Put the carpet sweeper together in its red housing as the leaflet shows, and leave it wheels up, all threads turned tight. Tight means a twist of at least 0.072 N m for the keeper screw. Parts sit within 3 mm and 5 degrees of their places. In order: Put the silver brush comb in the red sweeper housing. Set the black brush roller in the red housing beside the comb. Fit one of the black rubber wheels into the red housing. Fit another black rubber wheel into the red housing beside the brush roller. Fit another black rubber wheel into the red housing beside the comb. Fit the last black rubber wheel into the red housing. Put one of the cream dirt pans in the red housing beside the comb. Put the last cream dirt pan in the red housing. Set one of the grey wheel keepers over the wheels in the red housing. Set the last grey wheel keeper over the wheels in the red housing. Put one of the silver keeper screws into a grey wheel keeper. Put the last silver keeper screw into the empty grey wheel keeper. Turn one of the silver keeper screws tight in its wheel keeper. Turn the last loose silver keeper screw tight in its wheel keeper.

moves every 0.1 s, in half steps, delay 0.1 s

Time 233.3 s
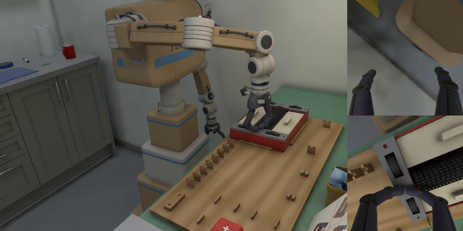C525 R563627479500600500591500541003t500490630i500510631e514537471 L539733633507600495401506487126t500575646i500426647e522609644

R496502500500544500500e502500502
R496502500500544500500
R496502500500542500500
R496502500500542500500
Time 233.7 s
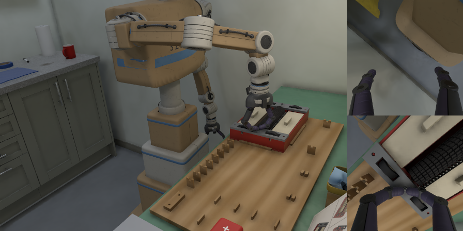C525 R563627479500600500600500508003t500490630i500509631e514538471 L539733633507600495401506487126t500575646i500426647e521609644

R496500500500542500500e504496504
R496500500500542500500 Le502500500
R496500500500542500500
R496500502500542500500e500504502
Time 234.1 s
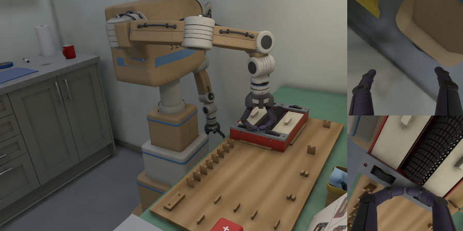C525 R563627479500600500598500479003t500490630i500509631e514538471 L539733633507600495401506487126t500575646i500426647e522609644

R498502500500542500500
R498500500500542500500e504500504
R498500502500542500500
R498500502500542500500
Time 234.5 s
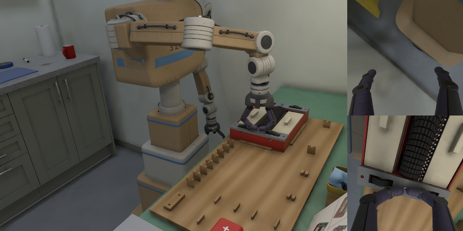C525 R563627478500600500589500455003t500490630i500509631e514538471 L539733633507600495401506487126t500575646i500426647e522609644

R498500502500542500500
R498500500500534500500
R498500500500518500500
hold
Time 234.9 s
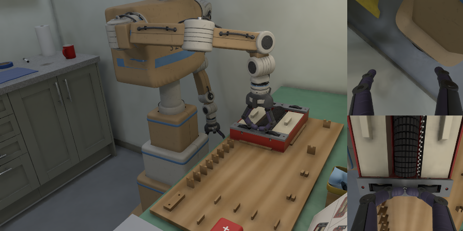C525 R563627479499600500577500436003t500490630i500509631e514539471 L539733633507600495401506487126t500575646i500426647e522609644

hold
Rt500511493i500483489
Rt500504498i500494497
Rt500499500i500501500
Rt500497500i500503500
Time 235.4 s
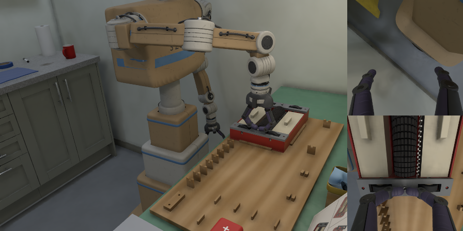C525 R563627478499600500577500436003t500489630i500509631e514539471 L539733633507600495401506487126t500575646i500426647e522609644

Rt500494500i500506500
Rt500491501i500508500
Rt500494500i500506500
hold
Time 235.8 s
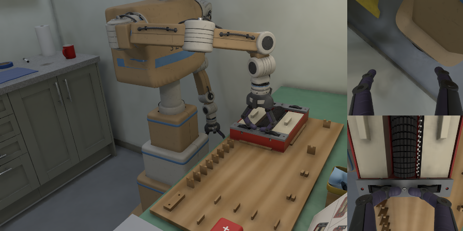C525 R563627479499600500577500436018t500481630i500517631e514539471 L539733633507600495401506487126t500575646i500426647e521609644

R496498500i500501500
Rt500501500
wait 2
R496482500
R496466500
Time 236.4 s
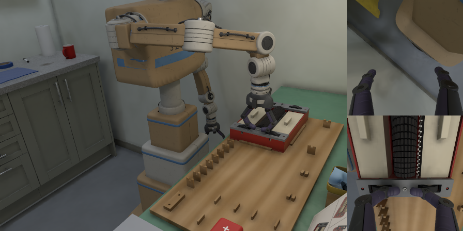C525 R563625479499600500577500436018t500482630i500517631e514539471 L539733633507600495401506487126t500575646i500426647e521609644

R498458500e500468498
R498462500e498468500 Le502500498
R496478502e502480502
hold
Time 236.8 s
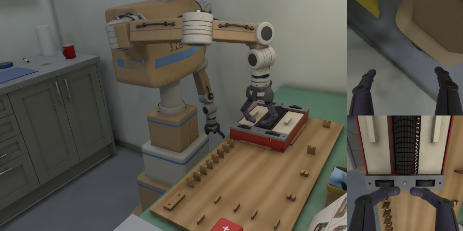C525 R563620479500600500577500436018t500482630i500517631e513533470 L539733633507600495401506487126t500575646i500426647e522608644

R496498500
hold
R498496500500496498500i500499500
R498498500500482498500t500503498i500496498
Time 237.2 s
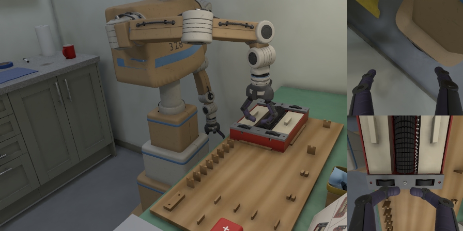C525 R563619479500600500578500437018t500482630i500517631e513533470 L539733633507600495401506487126t500575646i500426647e522609644

R498498500500464500500t500501500i500499500
R496498500500448500500
R496498500500438500500
R496498500500436500500
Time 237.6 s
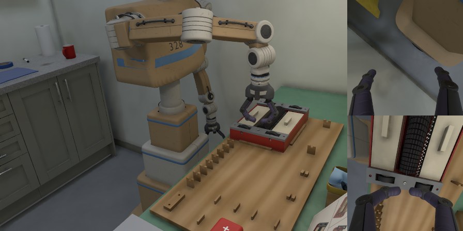C525 R563620479500600500595500470016t500483630i500516631e513532470 L539733633507600495401506487126t500575646i500426647e522609644

R498498500500436500500
R498498500500436500500
R496498500500436500500
R496498500500428500500e502484508
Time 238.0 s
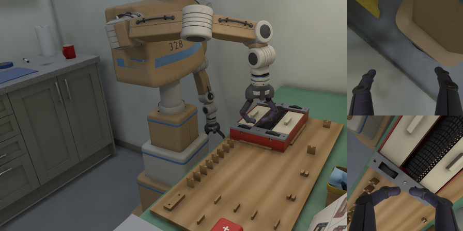C525 R563620479500600500600500510016t500483630i500516631e513530471 L539733633507600495401506487126t500575646i500426647e522609644

R496496500500422500500
R498496500500408500500
R498498500500398500500
R498498500500392500500
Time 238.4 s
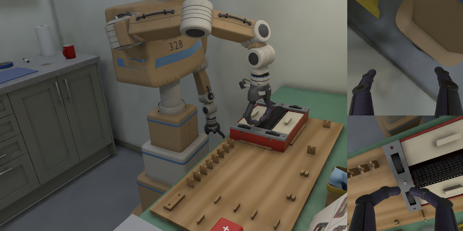C525 R563620479500600500574500567016t500483630i500516631e513526472 L539733633507600495401506487126t500575646i500426647e522609644

R496498500500390500500e500490504
R496498500500388500500e500500500
R496498498500390500500e502504502
R498498498500388500500e502504502
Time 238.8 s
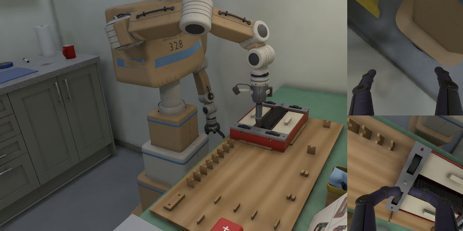C525 R563620479500600500495500600016t500483630i500516631e513525473 L539733633507600495401506487126t500575646i500426647e522609644

R498498500500388500500e502504502
R498498500500390500500e500504498
R496498500500390500500
R496498500500388500500e500500500
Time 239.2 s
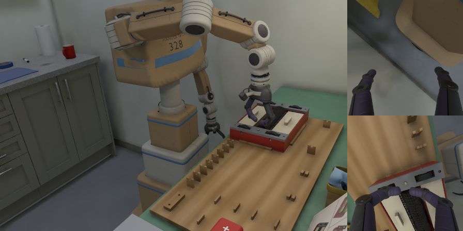C525 R563620479500600500426500568016t500483630i500516631e513525473 L539733633507600495401506487126t500575646i500426647e522609644

R496496500500388500500e500506498
R498498500500388500500
R498498500500388500500e502498504
R498498502500388498500e500500500
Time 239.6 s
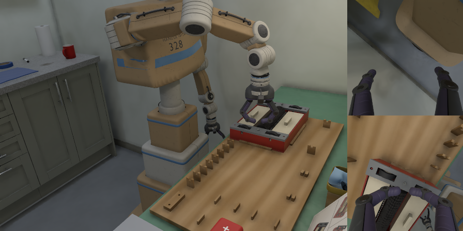C525 R563620479500600500400500505016t500483630i500516631e513524473 L539733633507600495401506487126t500575646i500426647e521609644

R498498502500390498500e500504498
R496498500500390500500e500500500
R496498498500390500500e500500500
R498498500500388500500e502504502
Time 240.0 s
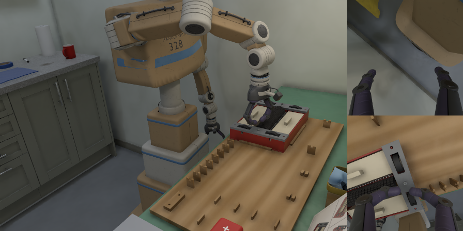C525 R563620479500600500425500433016t500483630i500516631e513524473 L539733633507600495401506487126t500575646i500426647e522609644

R498496500500388498500e500500500
R498498500500398500500e502504502
R496502498500410500500
R498514500500444500500
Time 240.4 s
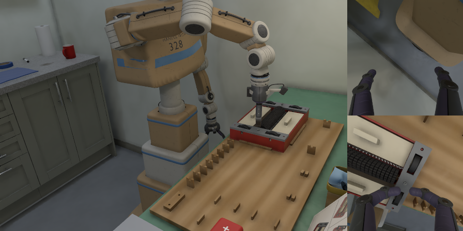C525 R563621479500600500494500400016t500483630i500516631e513525473 L539733633507600495401506487126t500575646i500426647e521609644

R498524500500476498500
R498520502500492498500
R496506500500498500500
hold
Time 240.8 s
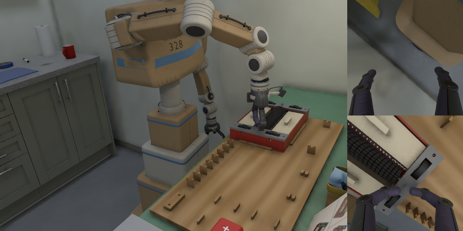C525 R563624479500600500500500400016t500483630i500516631e514526473 L539733633507600495401506487126t500575646i500426647e521609644

hold
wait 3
R498504500
R498512500
R496514500
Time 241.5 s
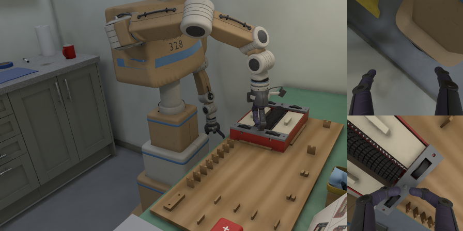C525 R563625479500600500500500400016t500483630i500516631e514527474 L539733633507600495401506487126t500575646i500426647e521609644

R496512500
hold
hold
hold
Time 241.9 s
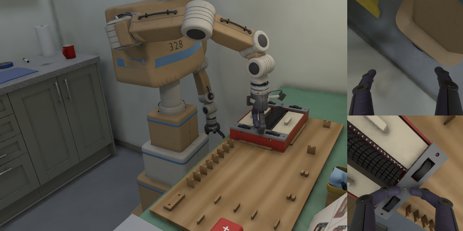C525 R563627479500600500500500400016t500483630i500516631e515529474 L539733633507600495401506487126t500575646i500426647e521609644

Rt500504500i500495500
hold
Rt500504500i500495500
Rt500504500i500495500
Ri500495500
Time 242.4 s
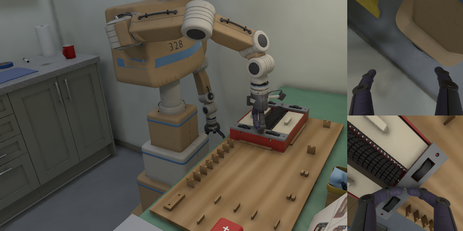C525 R563627479500600500500500400007t500487630i500511631e515529474 L539733633507600495401506487126t500575646i500426647e521609644

Rt500504500i500499500
Rt500501498i500496497
Rt500502497i500494496
R496500500500508500500t500502498i500493497
R498500500500524500500
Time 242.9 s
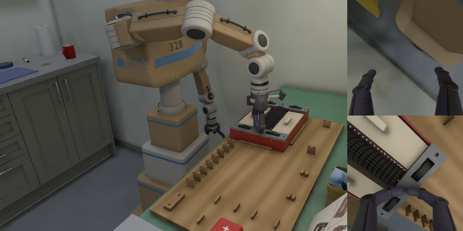C525 R563627479500600500500500400003t500489629i500509630e514529473 L539733633507600495401506487126t500575646i500426647e522609644

R498498502500536500500t500503499i500493497
R496500502500540500500t500504498i500492496
R496500502500542500500
R496500502500542500500t500505497i500491495
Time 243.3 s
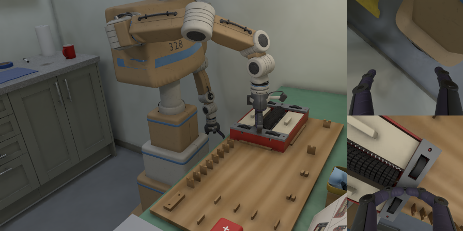C525 R563627479500600500472500404003t500489630i500509630e514530473 L539733633507600495401506487126t500575646i500426647e522609644

R496500502500542500500i500490494
R496500502500540500500t500506497i500489494
R498500502500540500500i500488494
R498500502500542500500
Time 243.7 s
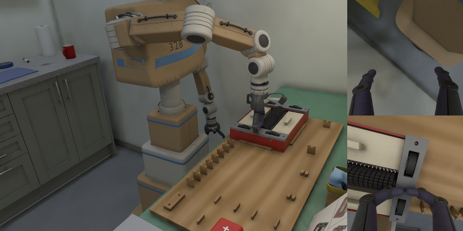C525 R563627479500600500446500416003t500490630i500509630e514532472 L539733633507600495401506487126t500575646i500426647e522609644

R498500502500542500500t500507495i500487492
R498500502500542500500
R498500502500540500500t500508495i500485491
R496500502500542500500
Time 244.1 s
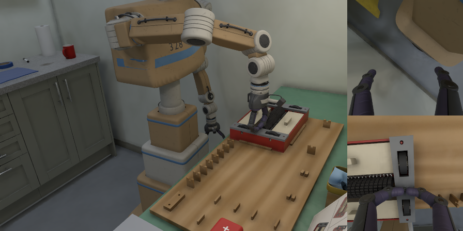C525 R563627479500600500424500435003t500490630i500509630e514533472 L539733633507600495401506487126t500575646i500426647e522609644

R498500502500542500500t500509494i500484490
R498500502500542500500
R498500502500542500500t500510494i500482489
R498500502500542500500
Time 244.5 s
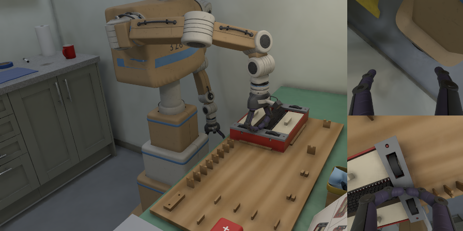C525 R563627479500600500408500460003t500490630i500509631e514535471 L539733633507600495401506487126t500575646i500426647e522609644

R498500502500542500500t500511493i500481487
R498500502500542500500
R498500502500540500500t500512492i500480486
R498500502500540498500i500479485
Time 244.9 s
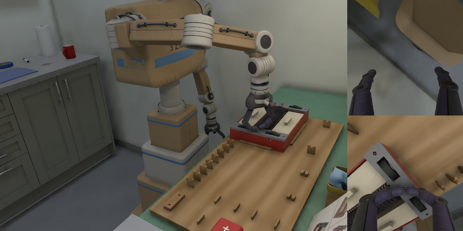C525 R563627479500600500401500484003t500490630i500509631e514537471 L539733633507600495401506487126t500575646i500426647e522609644

R498500502500542498500
R498500500500544500500t500513491i500478484
R498500500500542500500e504500504
R498500500500542500500
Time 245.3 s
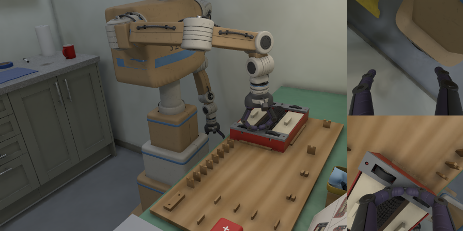C525 R563627479500600500401500513003t500490630i500509631e513538470 L539733633507600495401506487126t500575646i500426647e522609644

R498500500500542500500e502496504
R498500502500542500500
R498500502500540500500
R498500500500540500500e500500504
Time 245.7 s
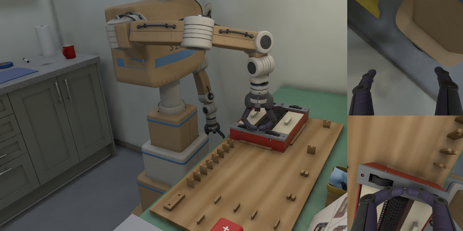C525 R563627479500600500409500541003t500490630i500509631e513538470 L539733633507600495401506487126t500575646i500426647e522609644

R498500500500542500500
R498500500500542500500
R498500500500542500500e502500504
R498500500500542500500
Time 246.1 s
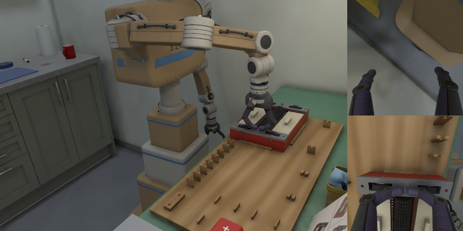C525 R563627479500600500424500565003t500490630i500509631e514537471 L539733633507600495401506487126t500575646i500426647e522609644

R498500500500542500500
R498500498500542500500
R496500498500542500500e498500502
R496500498500542500500
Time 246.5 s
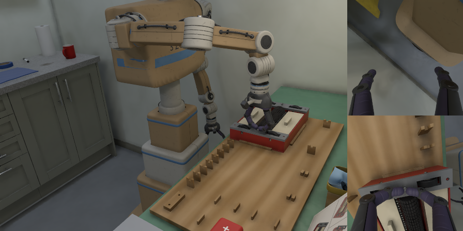C525 R563627479500600500446500584003t500490630i500509631e514538471 L539733633507600495401506487126t500575646i500426647e522609644

R496500498500542500500
R498500498500542500500
R496500498500542500500e500500502
R496500498500542500500e502492502
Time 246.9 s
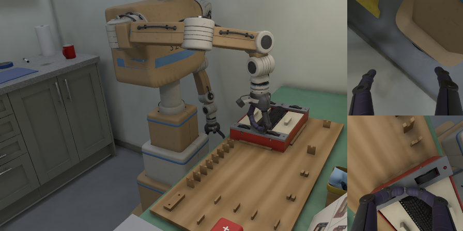C525 R563627479500600500476500597003t500490630i500509631e514538471 L539733633507600495401506487126t500575646i500426647e521609644

R496500498500532500500
hold
R496500498500506498500
hold
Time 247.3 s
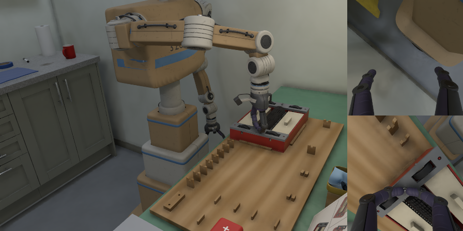C525 R563627479500600500490500600003t500490630i500509631e514537471 L539733633507600495401506487126t500575646i500426647e521609645

R496500498500500500500
R496500498500508500500
R496500498500524500500
R496500498500536500500
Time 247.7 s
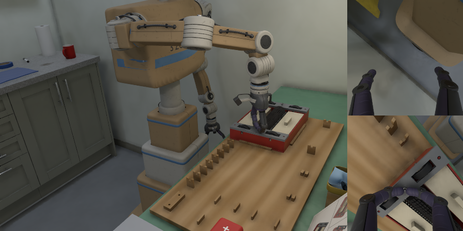C525 R563627479501600500497500600003t500490630i500509631e513537470 L539733633507600495401506487126t500575646i500426647e521609645

R498500498500540500500e502496506
R498500498500540500500
R496500500500542500500
R496500500500542500500
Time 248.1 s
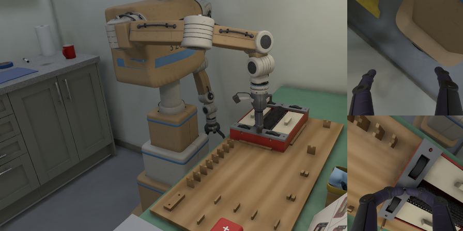C525 R563627479500600500526500597003t500490630i500509631e514537471 L539733633507600495401506487126t500575646i500426647e522609644

R496500500500542500500e502500502
R496500498500542500500
R496500498500540500500
R496502498500542500500e500504502
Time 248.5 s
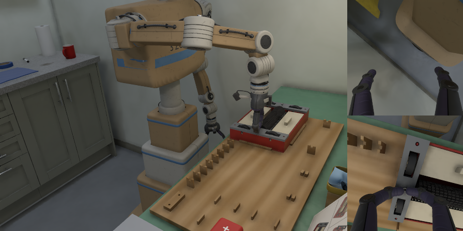C525 R563627479500600500549500587002t500490630i500509631e513538470 L539733633507600495401506487126t500575646i500426647e521609645

R496502498500542500500
R498502498500542500500
R496502498500542500500e502500502
R496502498500542502500 Le498500502
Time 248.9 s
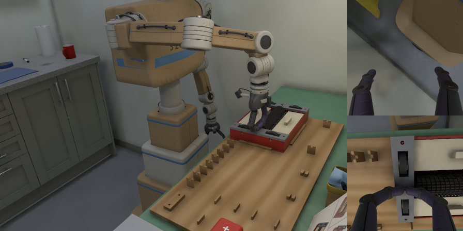C525 R563627479501600501572499569003t500490630i500509631e513538470 L539733633507600495401506487126t500575646i500426647e522608643

R496502498500540502500e504498506
R496502500500540500500
R496500500498542500500
R496500500500542500500e502498502
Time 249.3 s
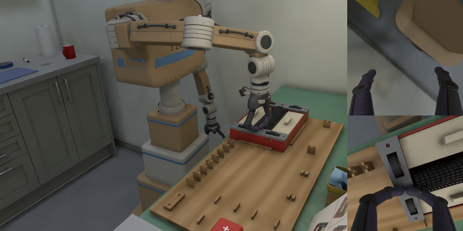C525 R563627479501600500590499543003t500490630i500509631e513538470 L539733633507600495401506487126t500575646i500426647e521609644

R496500500500542500500
R496500500500540500500
R496502500500540500500
R496502500500542500500e504500502
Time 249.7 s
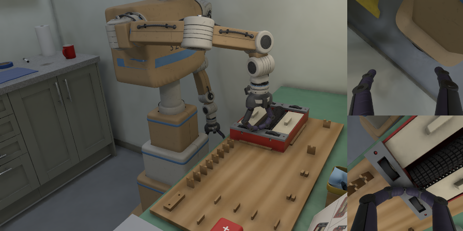C525 R563627479500600500598500519003t500490630i500509631e514538470 L539733633507600495401506487126t500575646i500426647e522609644

R496500498500542500500
R496500498500542500500
R496500498500542500500
R496500500500532500500e502498504
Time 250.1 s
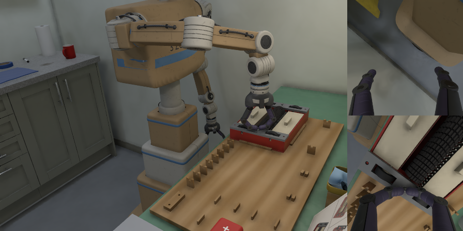C525 R563627479500600500599500489003t500490630i500509631e514538470 L539733633507600495401506487126t500575646i500426647e521609645

R496500500500516500500
hold
hold
Rt500510493i500482488
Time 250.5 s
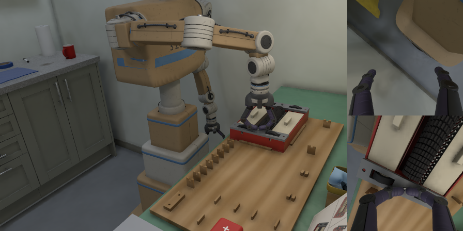C525 R563627479500600500598500479003t500490630i500509631e514537471 L539733633507600495401506487126t500575646i500426647e522608644

Rt500504498i500493497
Rt500499500i500501500
Rt500497500i500503500
Rt500494500i500506500
Rt500493500i500509500
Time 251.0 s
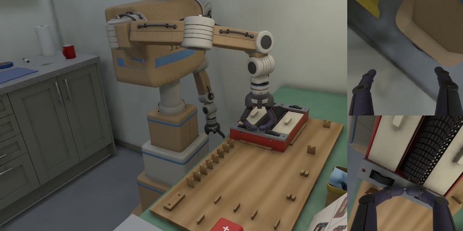C525 R563627479500600500598500479008t500487630i500511631e514537471 L539733633507600495401506487126t500575646i500426647e522608644

Ri500507500
Rt500498500i500503500
hold
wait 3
R496482500
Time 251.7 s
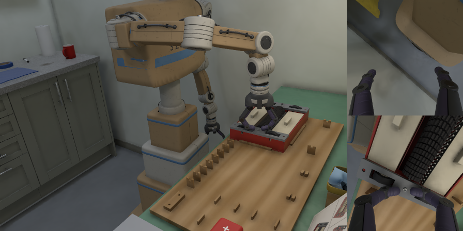C525 R563627479500600500598500479018t500482630i500517631e514537471 L539733633507600495401506487126t500575646i500426647e522608644

R496466500
R498458500e498466502
R498464500e500468502
R496478500
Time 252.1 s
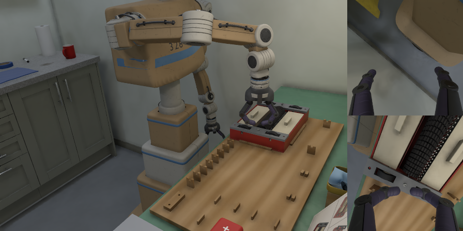C525 R563620479500600500598500479018t500482630i500517631e513532470 L539733633507600495401506487126t500575646i500426647e521609644

R496490500
hold
hold
B500500503
B500501513
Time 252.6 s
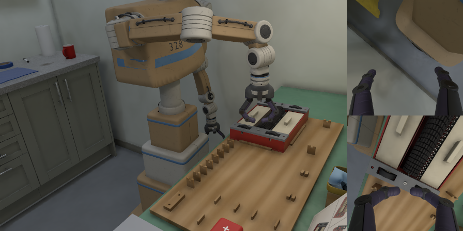C525 R563620479500600500598500479018t500482630i500517631e513531470 L539733633507600495401506487126t500575646i500426647e521609644

B499501529
B499502545
B499503557
B498504567
